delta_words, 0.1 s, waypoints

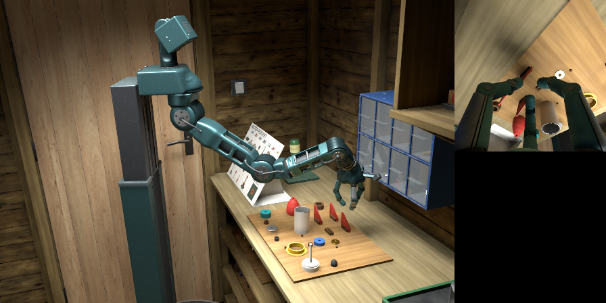R 413 695 1386, 2 100 4, -88 4 -48, 29, tips 0 -23 153, 20 11 153, -20 12 153. Base. Camera 1627, -2 32 95, 100 5 0

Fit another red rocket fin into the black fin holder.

R left 3 down 22 away 18 tipaway 10 cw 10 tipleft 5 close 1t500500500i500500500m500500500 B500500500
